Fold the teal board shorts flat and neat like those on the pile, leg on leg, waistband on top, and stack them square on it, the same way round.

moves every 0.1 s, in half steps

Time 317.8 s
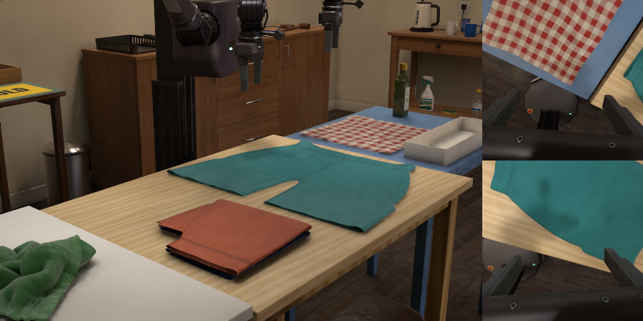C518 R503595715500600500467500405110e435510747 L573580799500600500467500405110e535512867

R498498504 L498498504
B500498499
B499492495
B498484490
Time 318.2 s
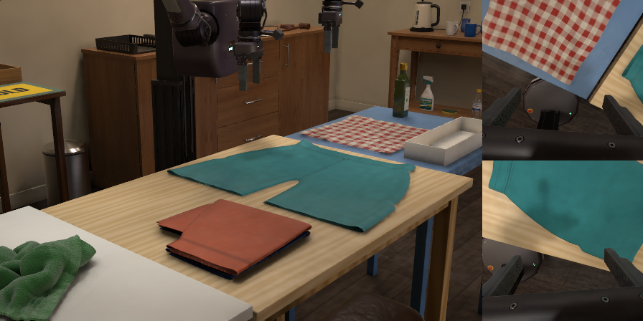C518 R501595714500600500467500406110e434510746 L572580797500600500467500406110e534512865

B496476486
B495468481
B494462477
B494457474
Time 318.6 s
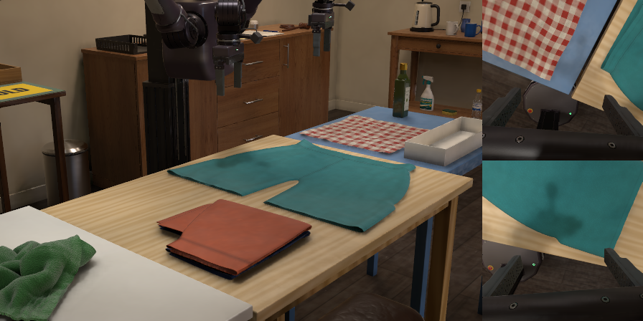C518 R485595698500600500461500408110e421510736 L560580776500600500461500408110e528512849

R498498501 B493453472
L498500504 B492449469
L498500504 B491446467
B491445466
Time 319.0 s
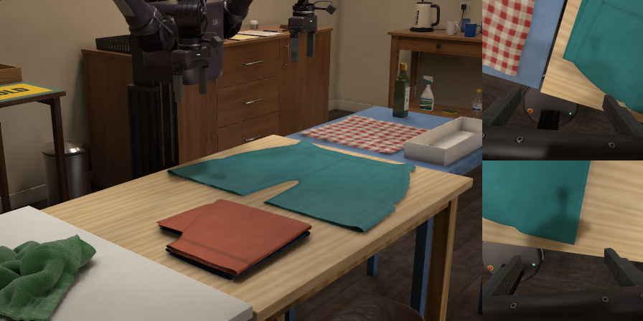C518 R462595678500600500453500412110e399510720 L544580750500600500453500412110e516512823

B491445467
B491445467
B492447469
B492451470
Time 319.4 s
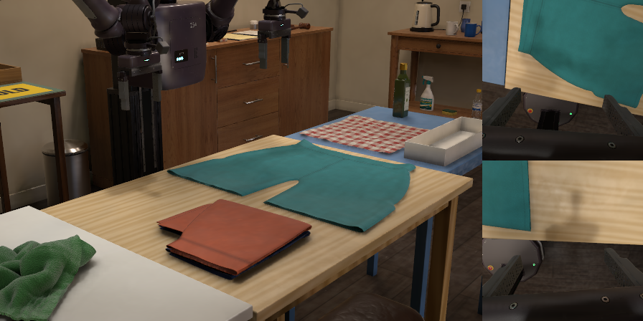C518 R429595655500600500444500417110e374510705 L517580717500600500444500417110e501512796

B493456473
B494461476
B495466480
B496473483
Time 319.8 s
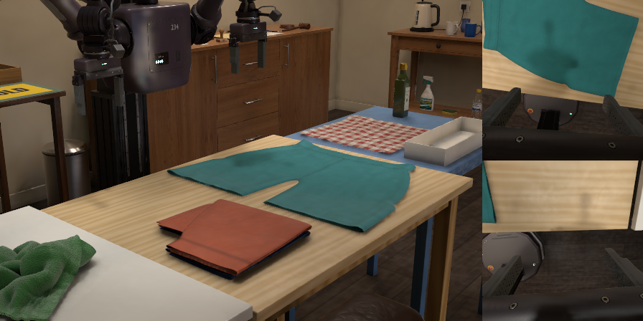C518 R407595643500600500438500422110e354510696 L500580699500600500438500422110e488512777

B497481488
B499488493
hold
hold
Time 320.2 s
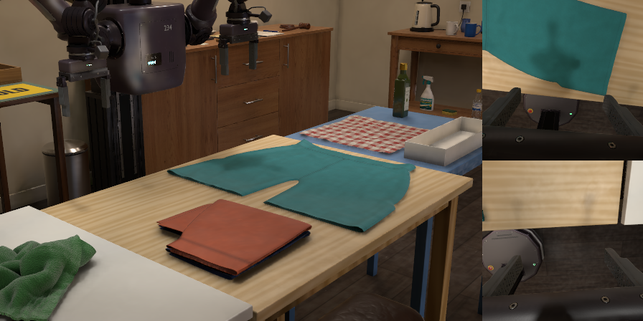C518 R401595640500600500436500423110e348510693 L495580694500600500436500423110e483512771

hold
hold
hold
hold
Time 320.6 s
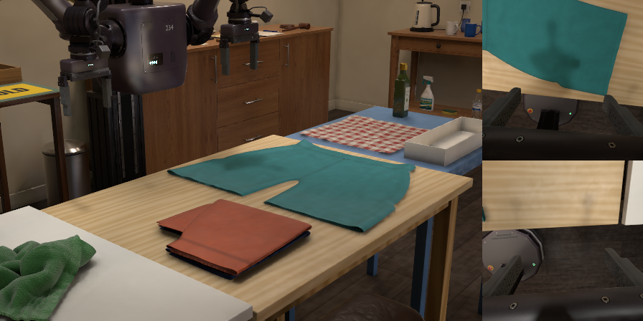C518 R401595640500600500437500423110e348510693 L495580694500600500437500423110e483512771

hold
hold
hold
B502499501
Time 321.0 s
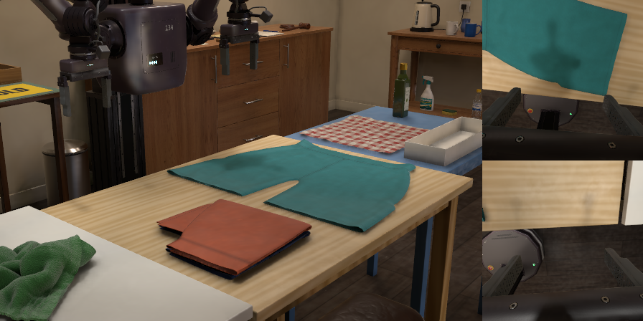C518 R401595640500600500437500423110e348510693 L495580694500600500437500423110e483512771

B509497502
L498500501 B517494503
B526491505
B533489508
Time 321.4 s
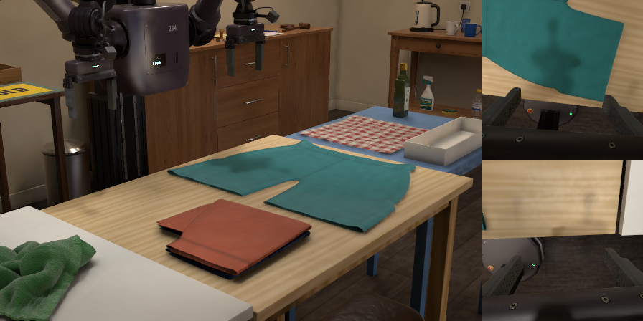C518 R407595632500600500438500422110e353510686 L501580688500600500437500422110e487512765

B540487509
B545485510
B548484510
B550483511
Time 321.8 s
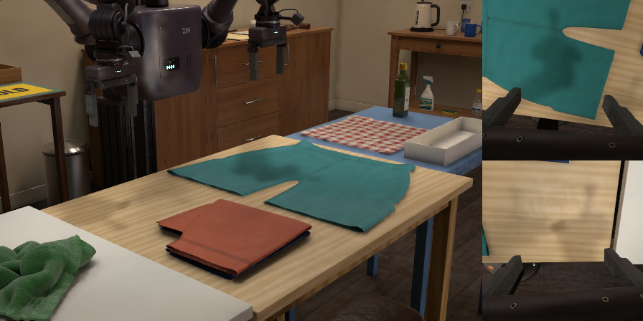C518 R424595614500600500440500420110e367510668 L516580672500600500440500420110e498512751

B550483511
B550483511
B548484511
B545485510
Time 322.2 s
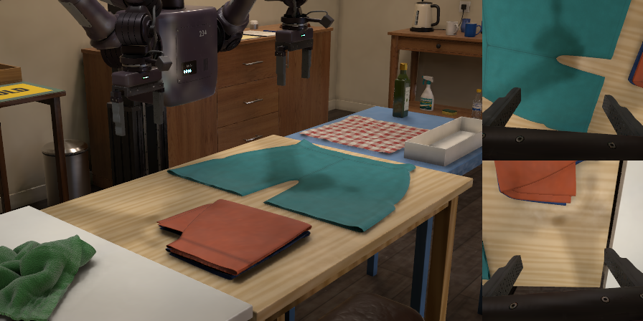C518 R442595595500600500443500418110e383510647 L532580657500600500443500418110e512512734

B540486509
B533488507
B526491506
B519494504
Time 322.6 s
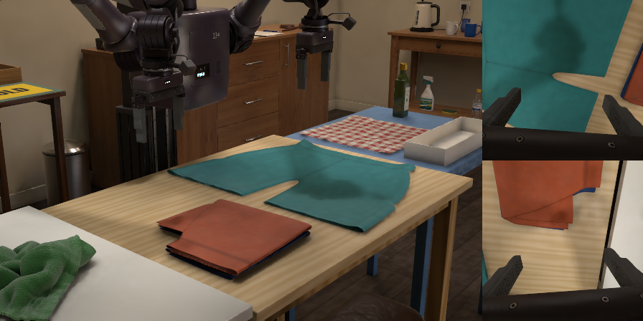C518 R453595584500600500444500417110e395510633 L541580647500600500444500417110e522512724

B510497502
hold
hold
hold
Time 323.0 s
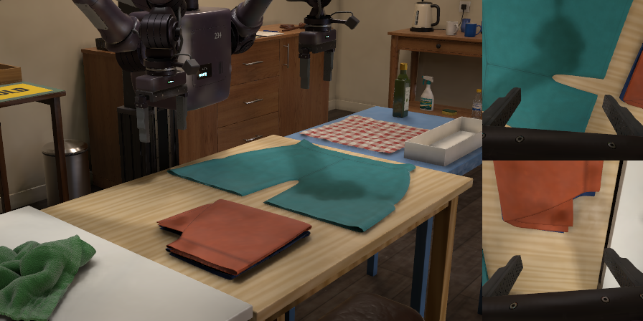C518 R455595583500600500445500417110e396510631 L543580647500600500445500417110e524512722

hold
hold
hold
hold
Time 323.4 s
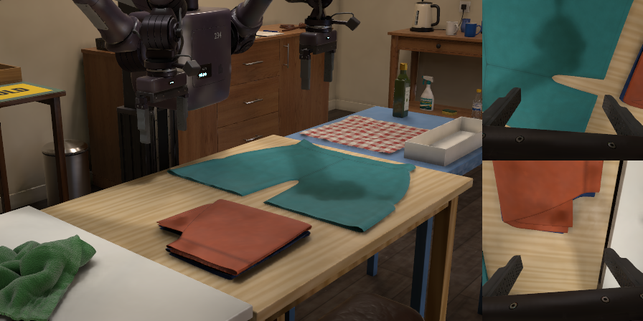C518 R455595583500600500445500417110e397510630 L543580646500600500445500417110e523512721

hold
L520502514500502500460
L544506523500502500460
L556510529500502500460e519500513
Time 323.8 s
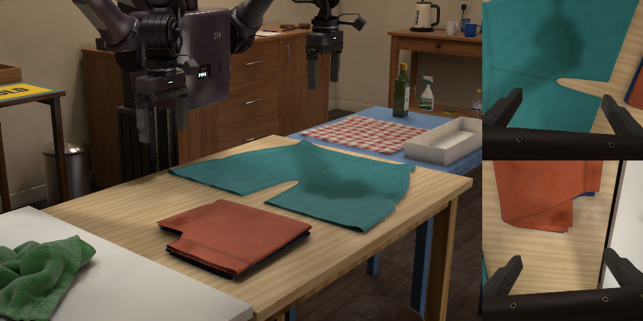C518 R455595583500600500445500417110e397510631 L549581649500600500444500417099e525512723

L564512532500504500460e519502513
L567514535500504500460e524508513
L571520537499504498500e530512514
L575528539499504498500e532516512
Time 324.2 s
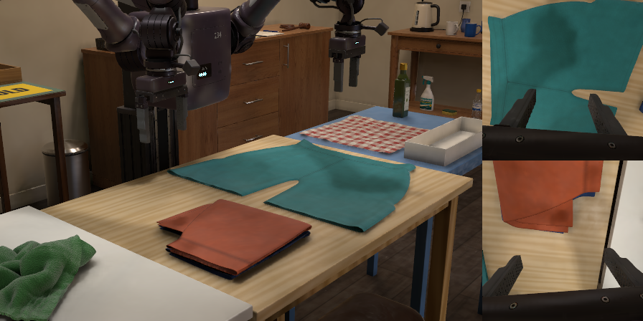C518 R455595583500600500445500417110e397510630 L565585656500600500441500419070e531513727

L576532540500504500500e530518511
L576536537500504500500
L575542539500506500500
L572548538499506498500
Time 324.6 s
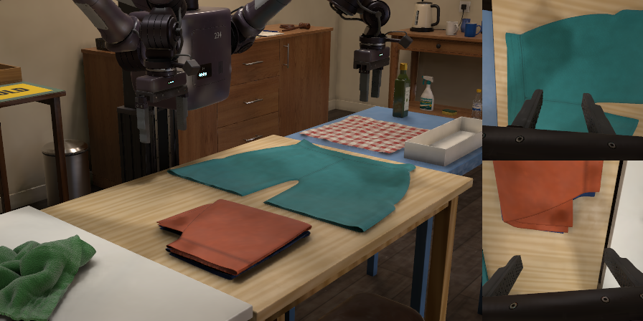C518 R455595583500600500445500417110e397510630 L582594664500600500438500422052e539517730

L568550537499506498500e541544505
L565552536
L561554535500504500500
L553552531499506498500e528542499
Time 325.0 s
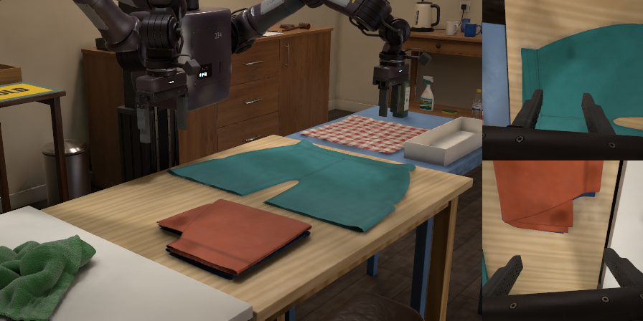C518 R455595583500600500445500417110e397510631 L596606671500600500435500424052e547525731

L547552531499506498500e528546499
L542554527e525550495
L536554524e522550495
L528556521e519548494
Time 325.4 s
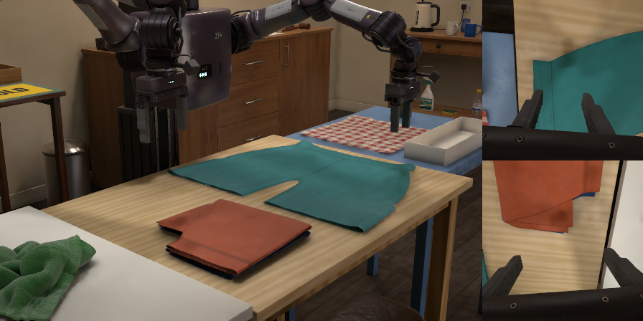C518 R455595583500600500445500417110e397510631 L605618676500600500433500425052e552535732

L524556519e515548490
L519550516e512544492
L513542512
L508524509
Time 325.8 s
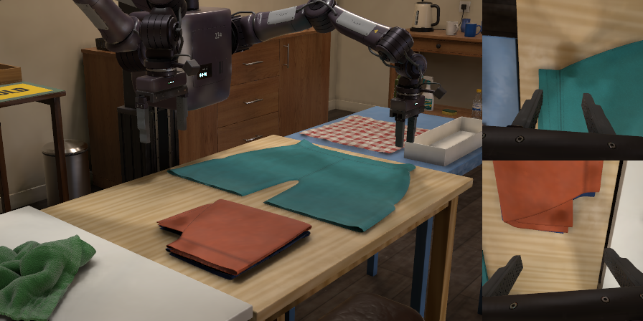C518 R455595583500600500445500417110e397510631 L609629678500600500434500425052e556543732

hold
hold
hold
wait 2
L497498505
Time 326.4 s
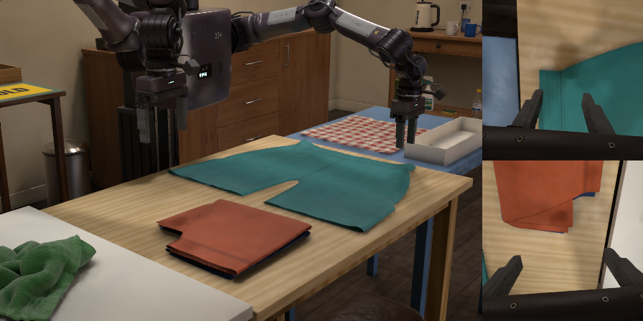C518 R455595583500600500445500417110e397510631 L609629678500600500434500425052e556544732

L497498508
hold
hold
hold
hold
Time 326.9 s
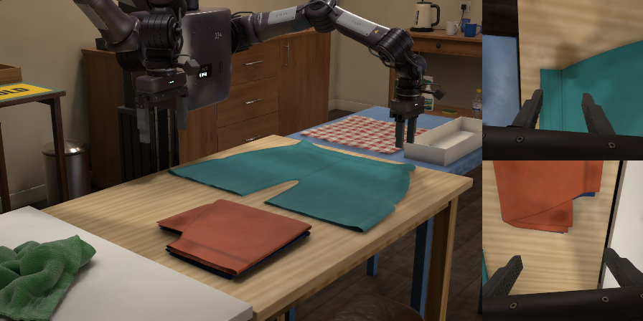C518 R455595583500600500445500417110e397510631 L609629679500600500434500425052e556543733

R500500500500500497500
R502500499502500496500
R503502495502502493500
R505504490502504487500
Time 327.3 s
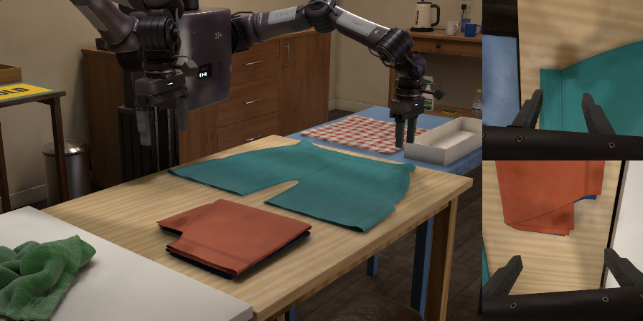C518 R456596581504600501444504417110e396511630 L609629679500600500434500425052e556543733

R507506486503504485500
R508508485503502482500
R511510482505502478500e476542478
R514514480506504476500e475550474
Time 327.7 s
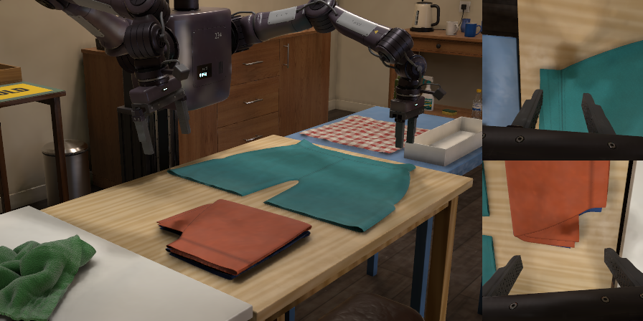C518 R458598577519598505444515419110e390518627 L609629679500600500434500425052e556544733

R520518478508504475500e478554471
R526522475508504472500e481558472
R532526476508502469500e483566470
R539530478507502468500e486576468
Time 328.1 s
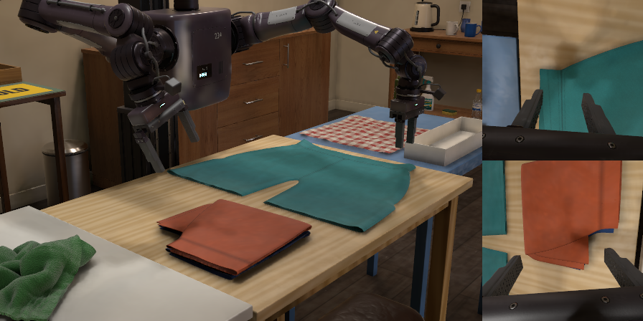C518 R465604571540591510447533422110e385531622 L609629679500600500434500425052e556544733

R547532478507500468500e493578467
R557534480508498467500e504580465
R568538484510498468500e514584461
R580538489508496469500e523588459
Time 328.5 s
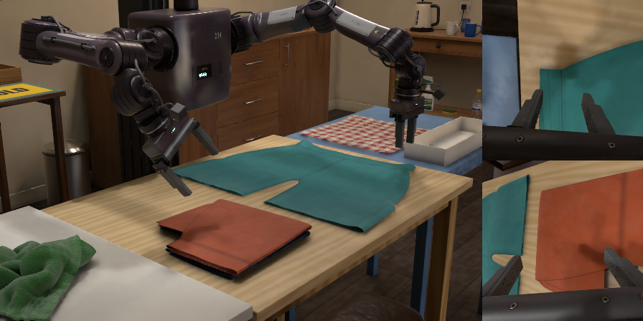C518 R476611567559579516456548424110e385548614 L609629679500600500434500425052e556544733

R591536496505494469500e536586462
R603534504504492471500
R615530512505490472500e564580464
R626528521505488475500e578570468
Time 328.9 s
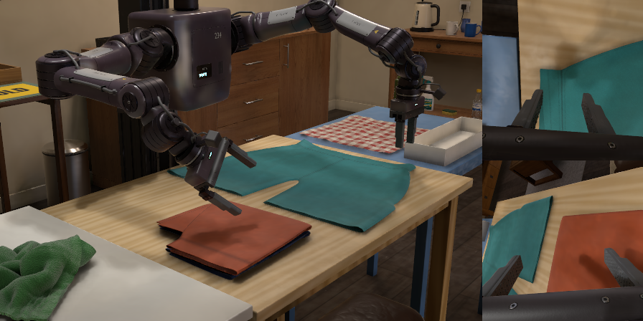C518 R502620567575561525476561424110e395566607 L609629679500600500434500425052e556543733

R635520532502488477500e586558469
R635516545503486482500e596544471
R636514558505484490500e610532478
R631510567506484498500e618518481
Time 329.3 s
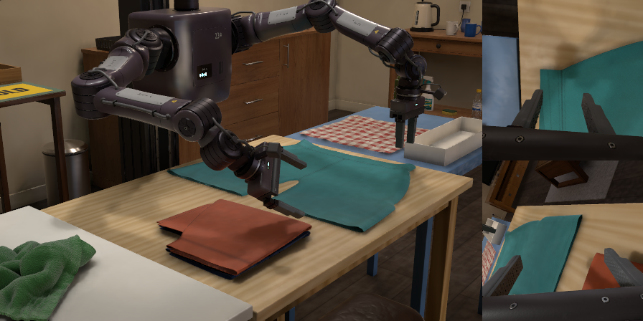C518 R533624577577552537492565425110e415576601 L609629679500600500434500425052e556543734

R621512578505486506500e619506488
R608510581505486515500e619488498
R595506577501488523500e621474507
R581500568496490527500e618456515
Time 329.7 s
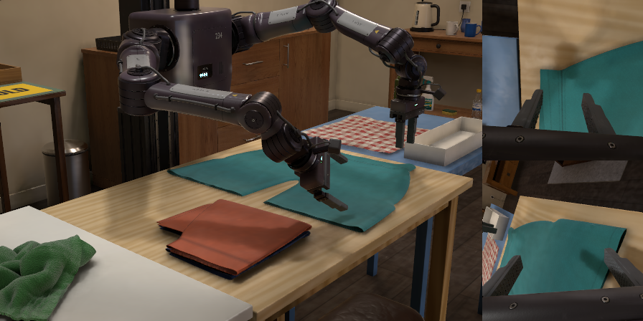C518 R556626593566560546491566426110e440574600 L609629679500600500434500425052e556543734

R569496557491494529500e612444523
R558486540485498529500e604440530
R548474525479502528500e596436536
R537466510476506528500e589434545
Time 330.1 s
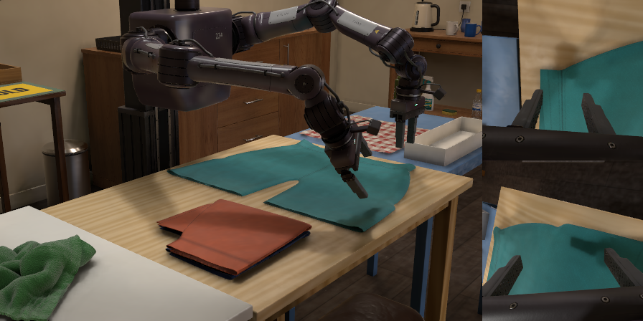C518 R569623601550578538478553418110e461560605 L609629679500600500434500425052e556543734

R528460499474510525500e577434550
R518460490473514523500e565438552
R504466483473516523500e557448551
R489476478475518524500e549462548
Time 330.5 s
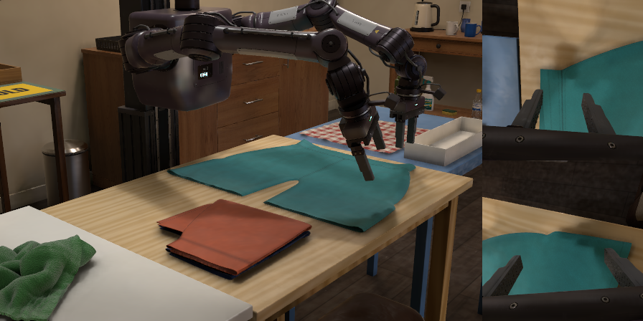C518 R572616598539590519463534413110e474546615 L609629679500600500434500425052e556543734

R479486476480520522500e539470543
R471496475483520523500e531482537
R465504477486520520500e529490531
R462508480488520520500e526498528
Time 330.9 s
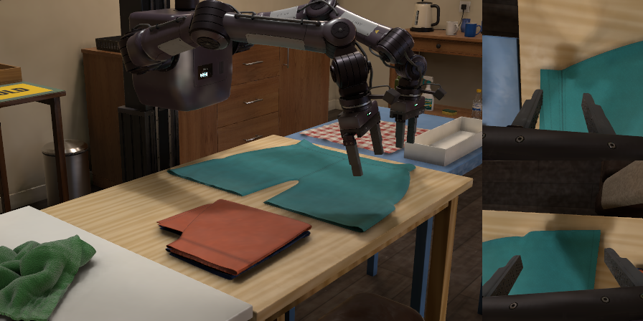C518 R567615592525597501446515417110e479540621 L609629679500600500434500425052e556543734

R460510481491518518500e526502525
R466508484492514515500e518502518
R471506488493512511500
R478504493494508508500
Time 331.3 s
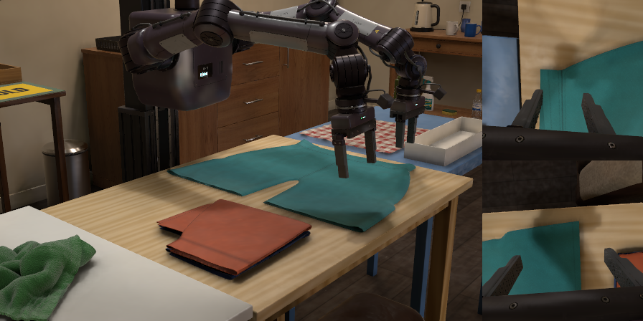C518 R561617588513599493436503423110e481539624 L609629679500600500434500425052e556543734

R483502496497506505500
hold
hold
R494500502
hold
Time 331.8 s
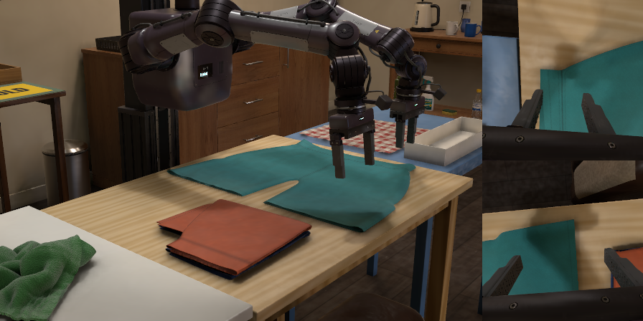C518 R559617587510599491434500425110e482539625 L609629679500600500434500425052e556543734

hold
hold
hold
R494498505
hold
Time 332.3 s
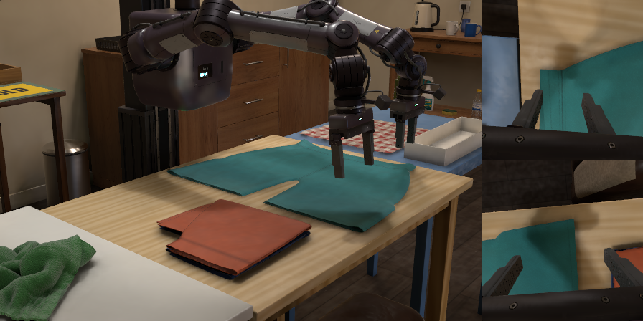C518 R559617587511599491434500425110e481539624 L609629679500600500434500425052e556543734

hold
R495498504
hold
R495500504500500500460
R498506501500500500460 L497502503
R503514500499500498460 L497508503
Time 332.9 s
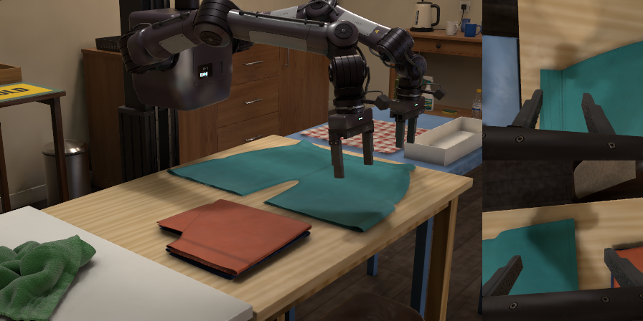C518 R559617587511599491434500425110e481539624 L609629679500600500434500425052e556543734

R507522502 L498514501
R508528501497500500460 L500516503e499530483
R508532501497500500462 L498518504
R510532502 L500520506
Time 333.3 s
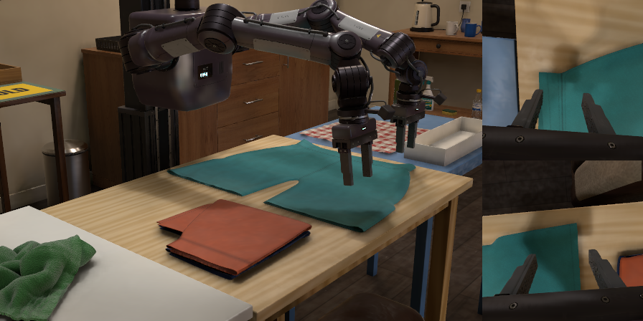C518 R561623587511599490434500425062e484543625 L610633679500600500434500425052e557547733

R510536502499500498500e523544512 L498522504
R508538501497500497500e522552510 L497524503
R507542499e521548509 L497522503501500502500
R504542499 L497522503
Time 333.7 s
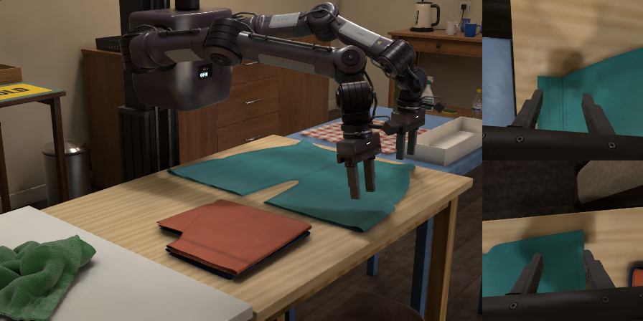C518 R564632587512599489434500425052e487551626 L610638679500600500434500425052e557550732

R503540500499500498500 L497522503
R501538502 L495522504
R500534503 L495520504
R497532503 L497518503e498528486
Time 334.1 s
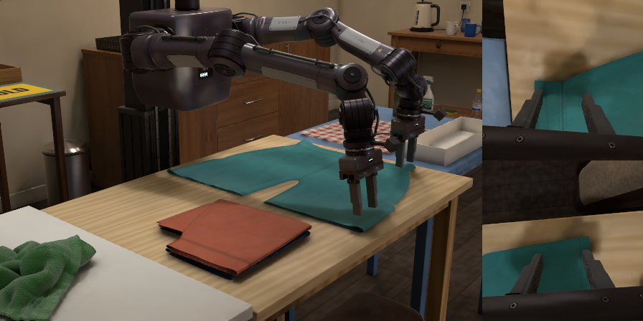C518 R566641586513599488434500425052e490558629 L610643679499600500434500425052e557554731

R496528501 L495516504e497528487
R496524501 L495514504
R495512504 L497506505
hold
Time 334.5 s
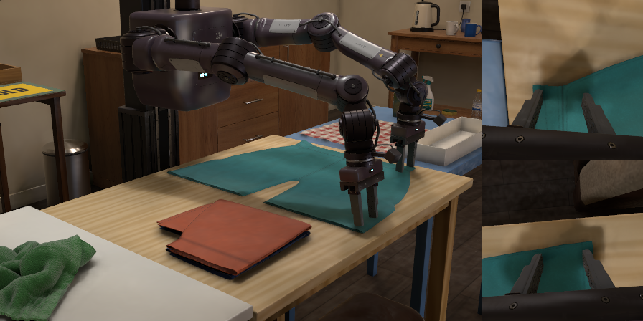C518 R566647586513599488434499425052e491562630 L610647679499600500433500425052e557557730

hold
hold
hold
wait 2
R490498503 L493498504
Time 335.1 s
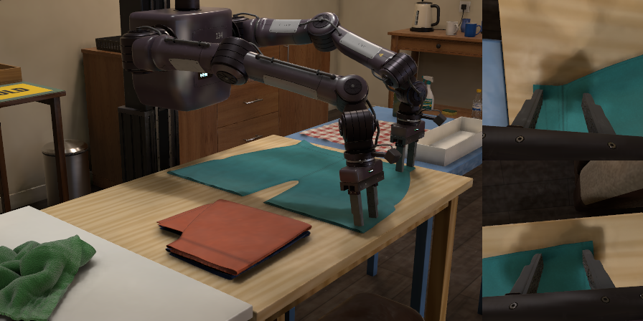C518 R566646586513598488434500425052e491562630 L610646679499600500434500425052e557556730

hold
hold
hold
L495500504
R493502504 L495504504
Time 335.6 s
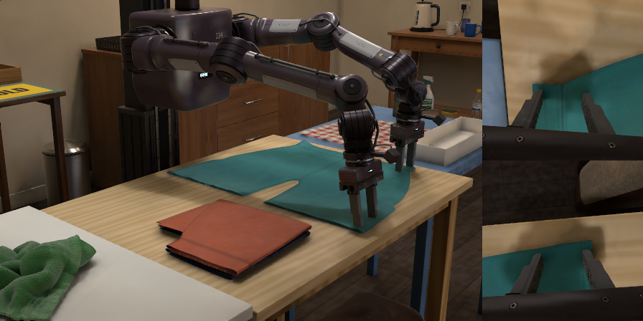C518 R566646586513598488434500425052e490561629 L610646679499600500434500425052e557556730

R493504504 L495506504
R494506502 L495506504
R495504504 L495504504
R495504504 L494504505
